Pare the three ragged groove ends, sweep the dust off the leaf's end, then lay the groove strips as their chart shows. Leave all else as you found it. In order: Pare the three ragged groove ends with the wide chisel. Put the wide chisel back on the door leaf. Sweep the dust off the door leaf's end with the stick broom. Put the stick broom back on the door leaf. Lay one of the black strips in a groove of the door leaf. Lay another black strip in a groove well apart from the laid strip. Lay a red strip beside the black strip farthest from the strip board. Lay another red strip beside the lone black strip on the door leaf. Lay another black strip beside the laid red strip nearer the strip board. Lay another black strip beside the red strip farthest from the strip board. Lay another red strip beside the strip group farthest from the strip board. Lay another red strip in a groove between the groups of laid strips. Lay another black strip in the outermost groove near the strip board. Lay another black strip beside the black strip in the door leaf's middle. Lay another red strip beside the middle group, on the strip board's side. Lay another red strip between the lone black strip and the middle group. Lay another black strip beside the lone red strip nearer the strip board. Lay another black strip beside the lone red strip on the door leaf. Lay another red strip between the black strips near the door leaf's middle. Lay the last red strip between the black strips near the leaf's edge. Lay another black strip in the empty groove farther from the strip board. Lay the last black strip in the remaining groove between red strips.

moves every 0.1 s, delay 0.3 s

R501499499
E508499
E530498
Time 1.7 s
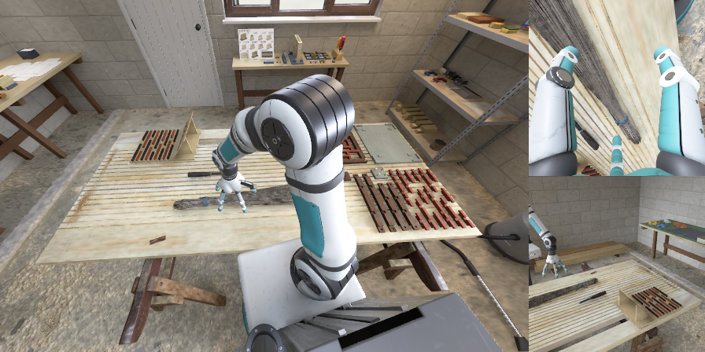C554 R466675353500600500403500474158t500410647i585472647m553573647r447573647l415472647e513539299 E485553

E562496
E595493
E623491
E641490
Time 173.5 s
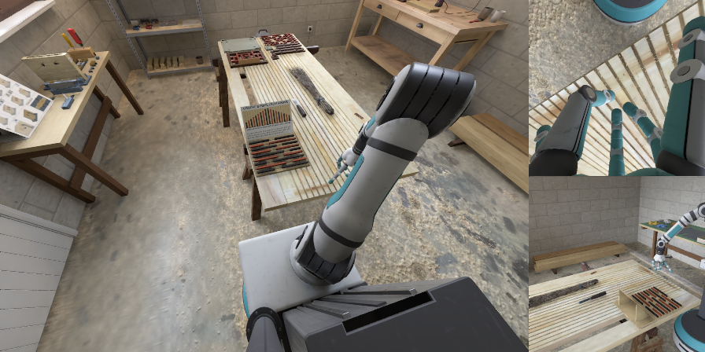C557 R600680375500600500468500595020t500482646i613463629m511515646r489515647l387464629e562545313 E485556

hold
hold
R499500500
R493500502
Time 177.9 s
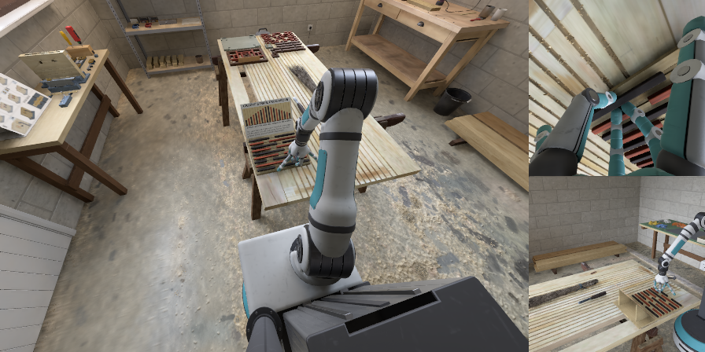C557 R544693400500600500475500597015t500485647i613463629m509512647r490512646l387464629e540555332 E485556

Rl506502505
Rt500509495i494502505l506502505
Ri494502505l506502505
Ri494502505m497493496l506502505
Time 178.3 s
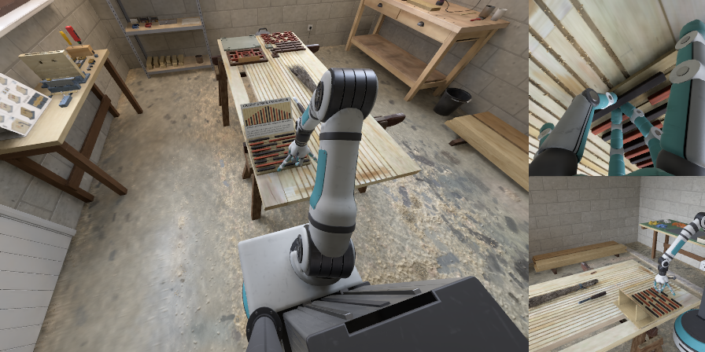C557 R544693400500600500475500597012t500487646i609464633m507512646r491512645l392465633e540555332 E485556

Ri494502504l506502504
Ri494502504l505501504
R500499499i495502503l504501503
R500497499i494502503r503494497l504501502
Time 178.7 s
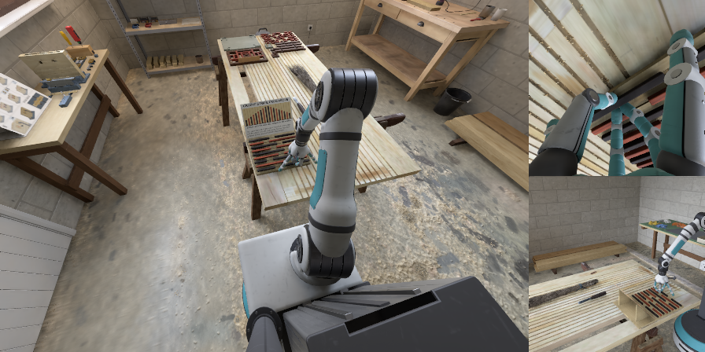C557 R544693400500600500475500597011t500487646i602467638m507512646r491512645l398467638e540555332 E485556

R500493499i495502503l501500500
R501487499i495502503
R503484499501498499500i496502502l502501501
R506485497501495499500i497501501m498493496l504502502
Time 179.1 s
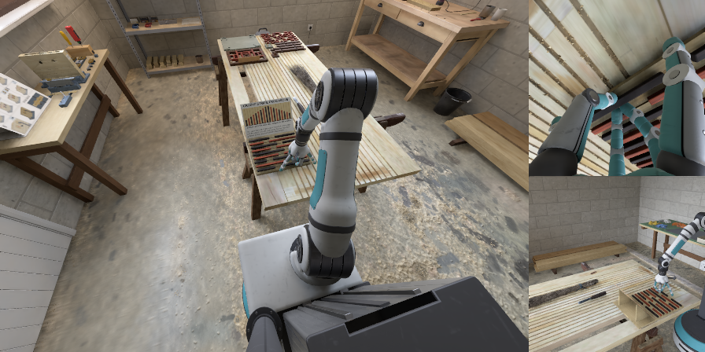C557 R543692400500600500475500597011t500487646i595469642m507512646r492512645l404469642e540554332 E485556

R510489495500490500500
R515494493500485500500i499500500r502494497l504501502
R518498491501483499500l504501502
R519500490501482499500
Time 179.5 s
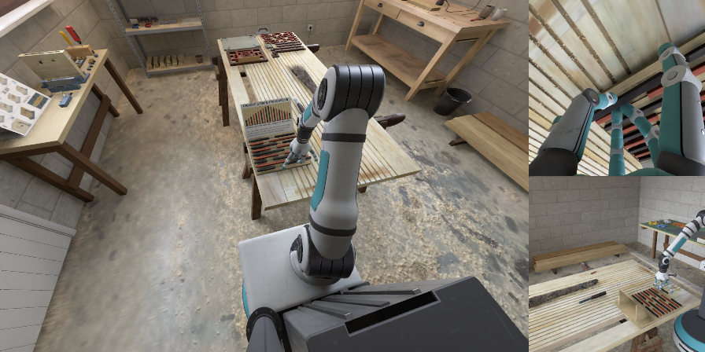C557 R545687399500600501470500595011t500487646i590471645m507512646r492512645l406470643e540551328 E485556

R519500490501482499500
R520500490501482498500
R520500491501481498500
R519500490500481499500
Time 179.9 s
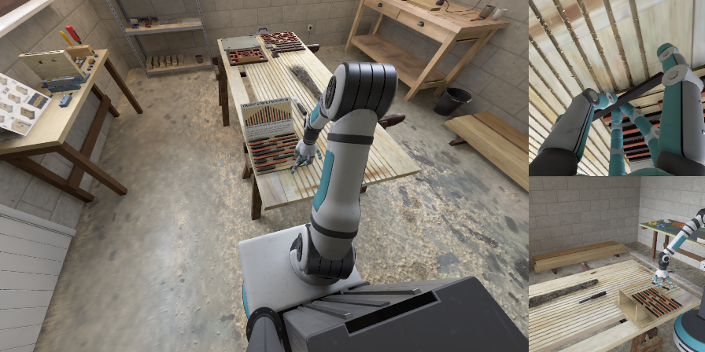C557 R553686396501600502446499584011t500487646i589471645m507511646r492512645l410471645e543549326 E485556

R519500491501482499500
R519500491501482499500
R519501490501482499500
R519500490501482499500m498492497r501493497
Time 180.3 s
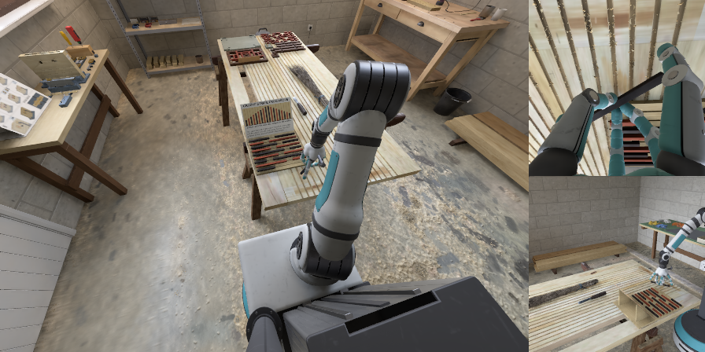C557 R561686392502600503425500566011t500487646i589471645m507511646r492512645l410471645e546548323 E485556

R519500490501482498500
R519500490500481498500
R519500491501481499500
R519500491501482499500
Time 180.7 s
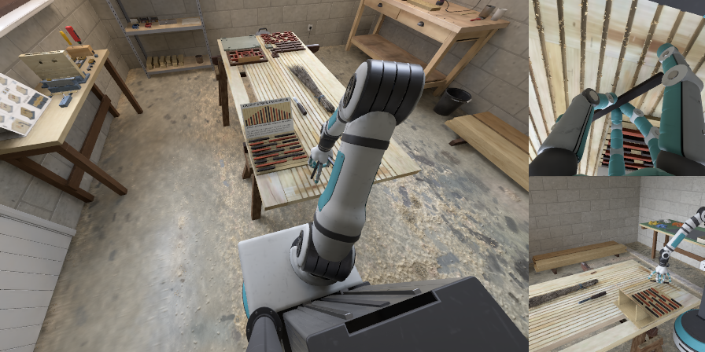C557 R569687388502600505409500543011t500487646i589471645m507511646r491511645l410471645e550547321 E485556

R519500490501482499500
R519500490501482499500
R519500490501482498500
R519500490501481498500
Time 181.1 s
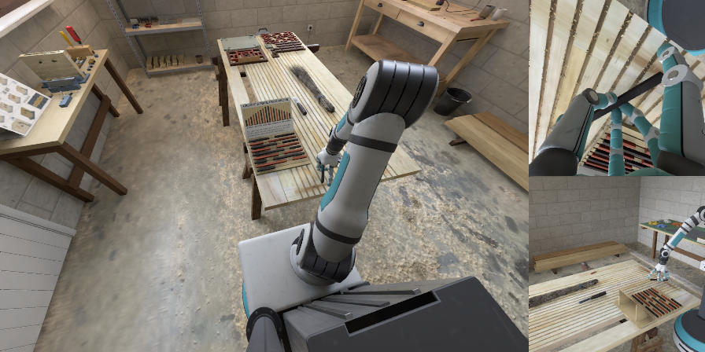C557 R578687384502600507401501515011t500487646i589471645m507511646r491511645l410471645e553546319 E485556

R517502491500483499500
R514506493500487499500
R509508495500491499500
R504507497
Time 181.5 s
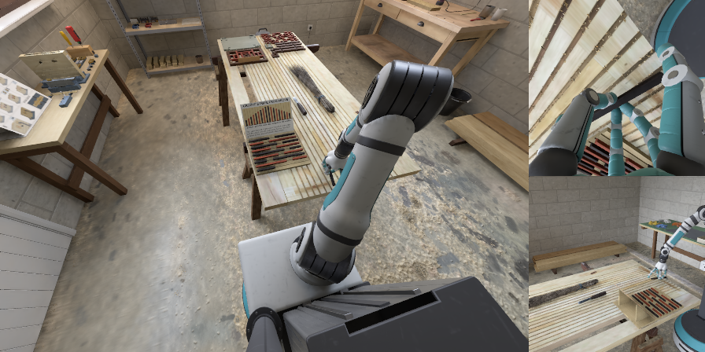C557 R586688380502600509401503488011t500487646i589471645m507511646r491511645l410471645e557546317 E485556

R501505499501499500500m499492496
R500502499
hold
hold
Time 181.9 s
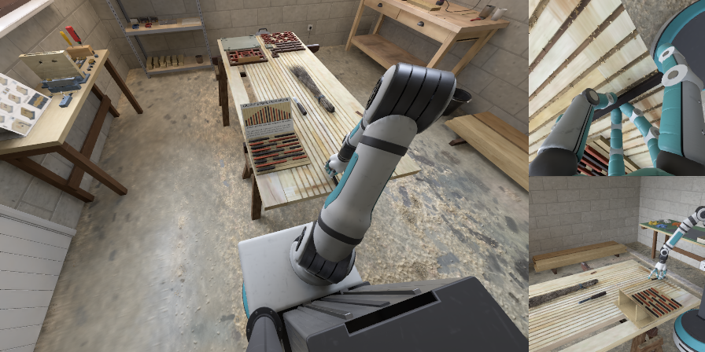C557 R589691379502600509403504477011t500487646i589471645m507511646r491511645l410471645e560548318 E485556

R500499499500499500500
hold
R499500499
R498502499
R497504500
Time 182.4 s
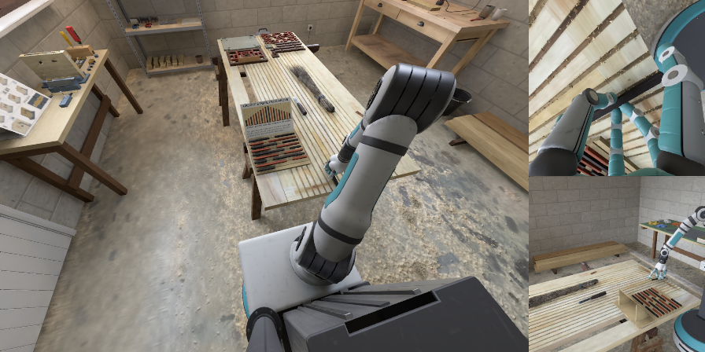C557 R589692379501600509403504476011t500487646i589471645m507511646r491511645l410471645e560548318 E485556

R498505500
R501504500500499500500
R504503500
R503502500499500500500
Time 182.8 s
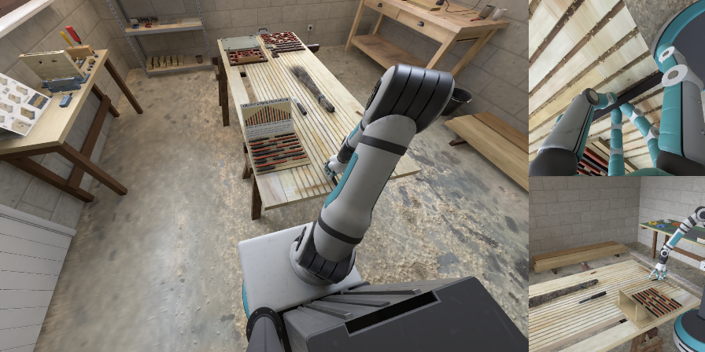C557 R588693379501600509403504476011t500487646i589471645m507511646r491511645l410471645e560548319 E485556

R499502499497500499500
R498502499497500499500
R500502499497500499500
R502501499497500499500
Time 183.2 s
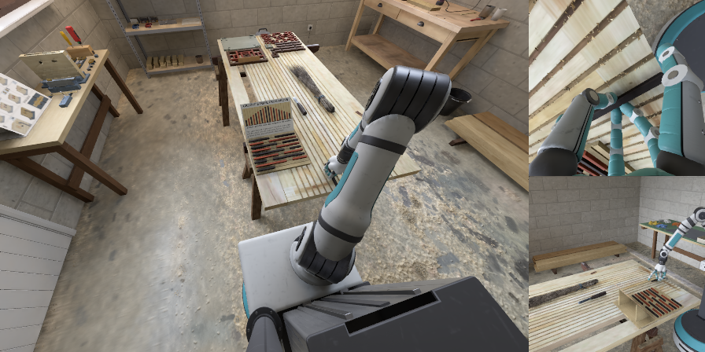C557 R589695379501600509403503475011t500487646i589471645m507511646r491511645l410471645e561550320 E485556

R500500500
R499500499499500500500t500504498m500496498r500496499
Rt500499500m500499500r500499500
Rm500501500r500501500
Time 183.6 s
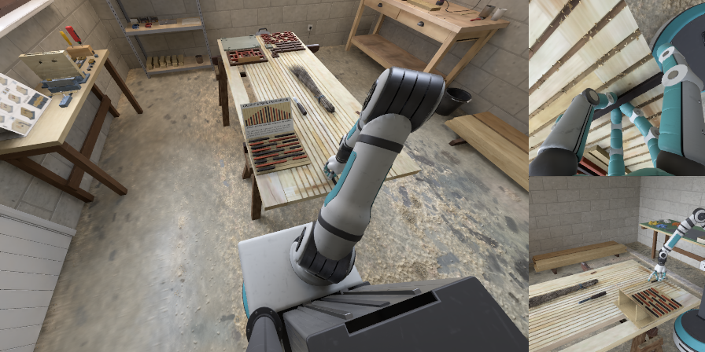C557 R589696379503600504403504475011t500487646i589471645m507511646r491511645l410471645e561551322 E485556

Rm501501500
Rt500500499m501501500r499501499
Rt500499499m502502500r498501499
Rr498502500
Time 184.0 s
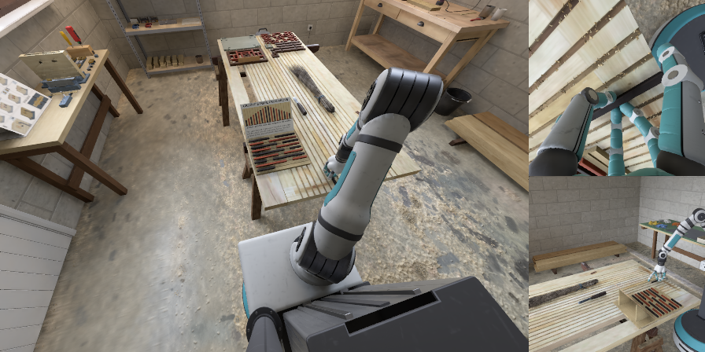C557 R589696379503600503403503475013t500484647i589471645m507511646r491511646l410471645e561551323 E485556

Rt500499500m503502501
R499498499m502502501r500500501
Rm502502501r501499500
R499498499t500499500i504499498r501499500l496499498
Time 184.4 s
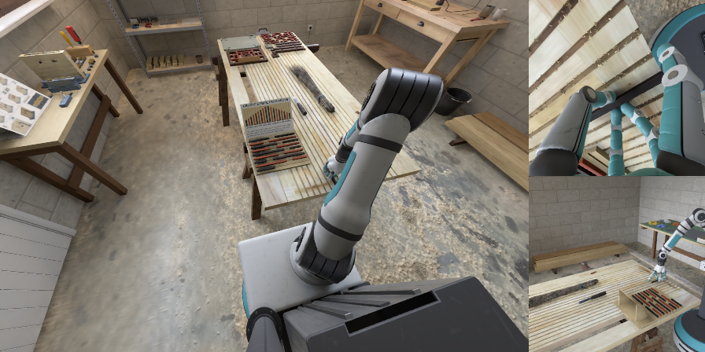C557 R589696379503600503403503475016t500484646i589471645m508513646r490513645l410471645e561551323 E485556

R500498499i514496492r500501500l487496492
Ri516495491r500501501l485495491
Rt500499501i515495490r499502501l486495490
Ri510496492l489496491
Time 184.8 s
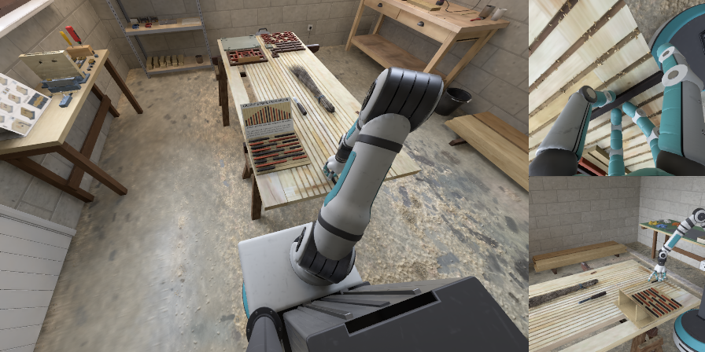C557 R589696379503600503403503475018t500483646i590471644m510515646r490513645l410471645e561551322 E485556

Ri507498494l492497493
R500497499
R500493499i502499498l497499498
R500489499i501499499
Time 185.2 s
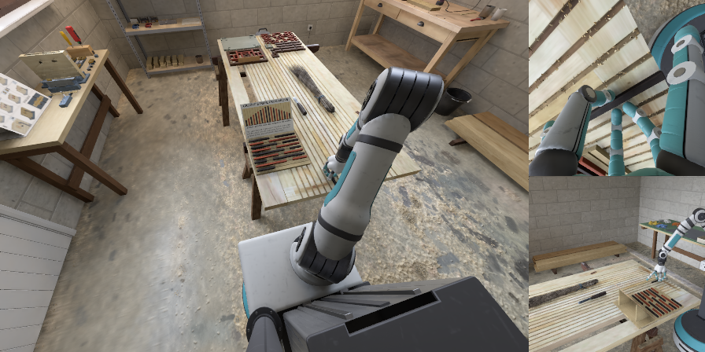C557 R589695379503600503403503475020t500482647i608465633m510515647r489514646l393465634e561551322 E485556

R498485500500502500500
R494482500500504500500
R487484501500508500500
R480489502500512500500
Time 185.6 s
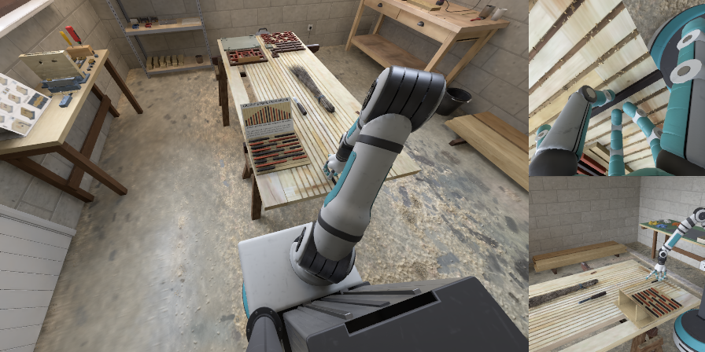C557 R589693379503600503403503475021t500481647i612463630m510515647r489515646l387463629e560550321 E485556

R474494502500516501500
R471496503500518501500
R471497503500519501500
R471497503500519501500
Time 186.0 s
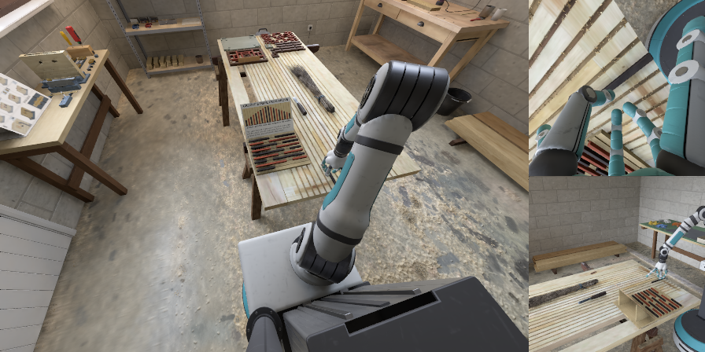C557 R585687379503600502401504484021t500481647i613463629m510515647r489515646l387463629e556546318 E485556

R471497503500519501500
R470497503500519501500
R470497503500519501500
R471497503500518501500
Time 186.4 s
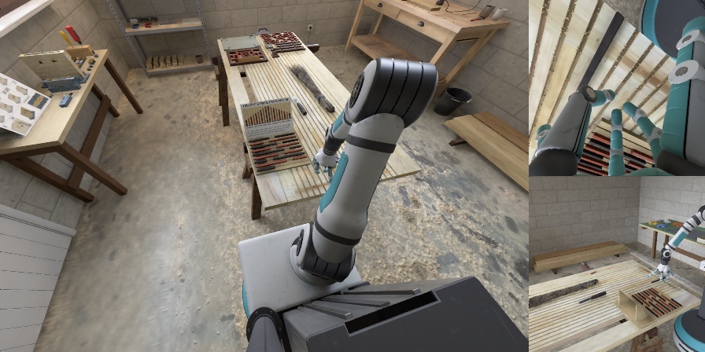C557 R571686381503600501401503515021t500481647i613463629m510515647r489515646l387463629e550545318 E485556

R471497503500518501500
R471497503500519501500
R471497503500519501500
R471497503500519501500
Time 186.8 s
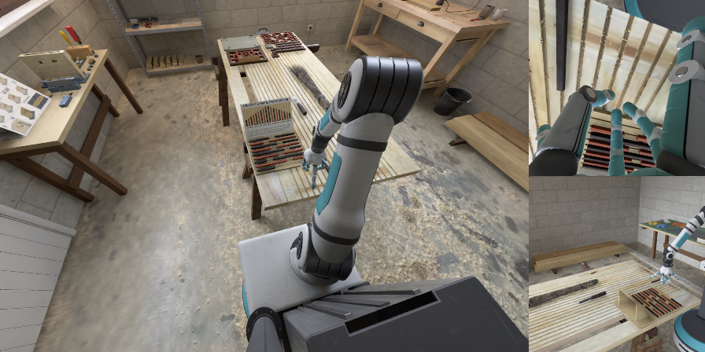C557 R558685383502600501409502542021t500481647i613463629m510515647r489515646l387463629e545544318 E485556

R471496503500519501500
R471496503500519501500
R471497503500518501500
R469498503500518501500
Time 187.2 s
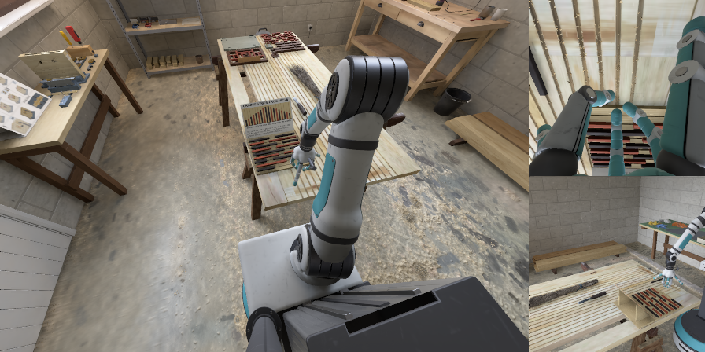C557 R545684385502600500425501566021t500482647i613463629m510515647r489515646l387463629e539544318 E485556

R465500504501518501500
R459503505501517501500
R454505506500515501500
R452506506500513501500
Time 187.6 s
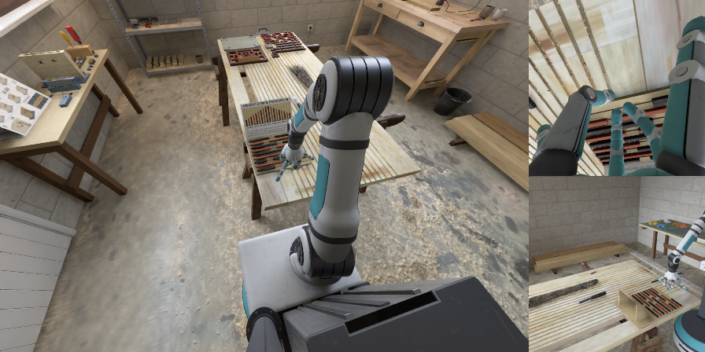C557 R532683386501600500446501584021t500481647i613463629m510515647r489515646l387463629e534544319 E485556

R459506504500511501500
R472504503500508501500
R485502501500504501500
R495500500
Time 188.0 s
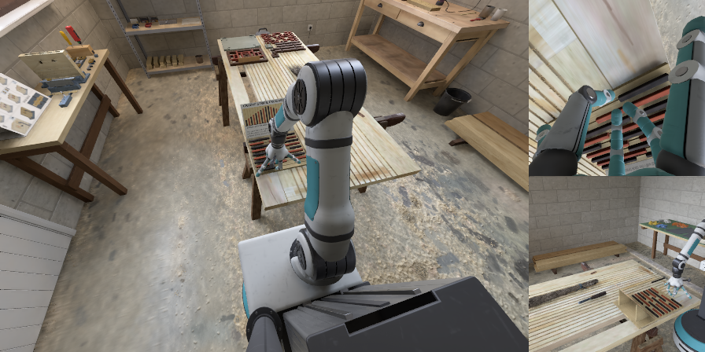C557 R512685389501600500468500595021t500482647i613463629m510515647r489515646l387463629e526547322 E485556

hold
hold
hold
R499504499
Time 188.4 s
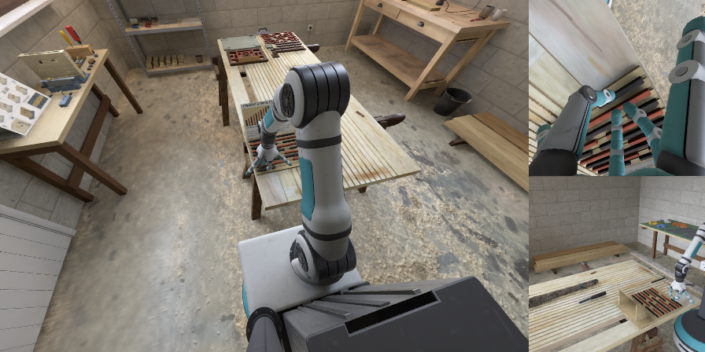C557 R504686390500600500475500597021t500482647i613463629m510515647r489515646l387463629e522549323 E485556

R498509498
R498512498
R499512499
R500509499
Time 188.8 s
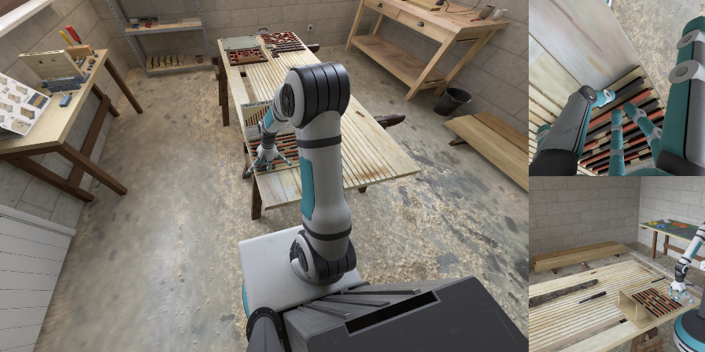C557 R503687390500600500475500597021t500482647i613463629m510515647r489515646l387463629e522549324 E485556

R501506499
Rr500500501
hold
Rr500502502
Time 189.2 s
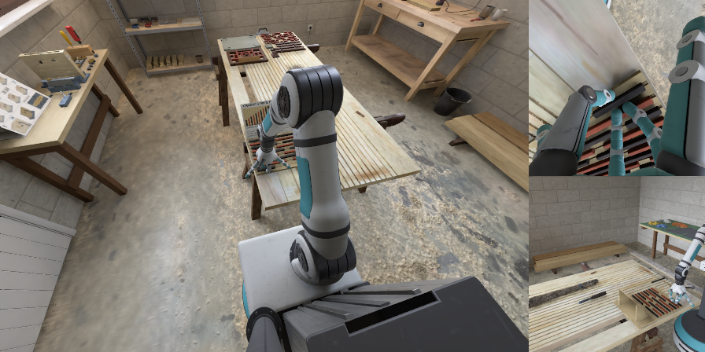C557 R503692390500600500475500597020t500482647i613463629m510514646r489514646l387463629e521552327 E485556

Rt500504500m499499501r500502501
Rt500506500m498498501
Rt500506500m497497501
Rt500503497m499499498r502498499
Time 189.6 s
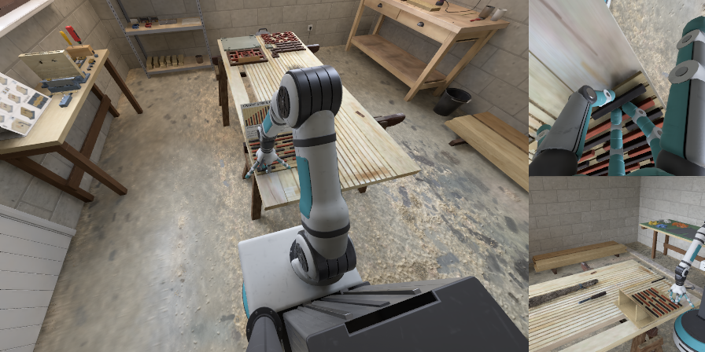C557 R503693390500600500475500597018t500481647i613463629m510513646r490513646l387463629e521552327 E485556

Rt500505496i498501502m498497497r503496498l502501502
Ri496502504l504502504
Ri495502504l505502504
Ri496501504l504501504
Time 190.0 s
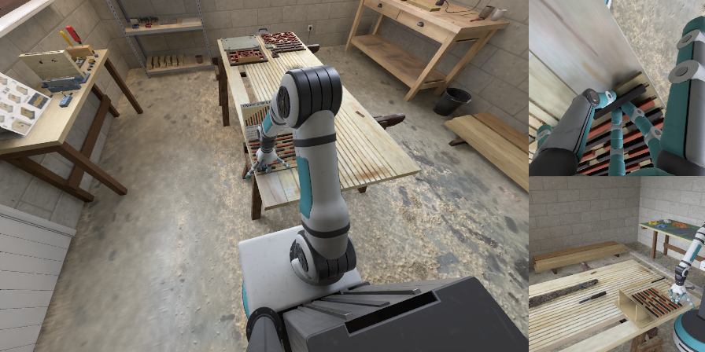C557 R503693390500600500475500597016t500484648i613463629m509513647r490514646l387463629e521552327 E485556

Ri497501502l504501503
Ri496501503l505501504
hold
Ri495502503l503501502
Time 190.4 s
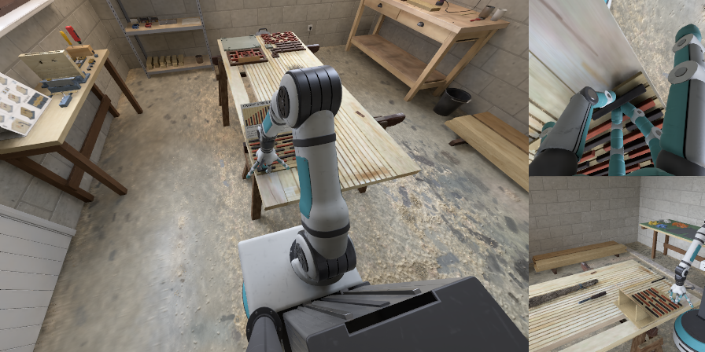C557 R503693390500600499475501597014t500484647i607465634m508512646r492512646l392465634e521552327 E485556

R500498500
R501493500
R501487500t500505497i499500501m498497498r502497498l502501501
R507483500501499500500i498500502m498496498r502496498l504501502
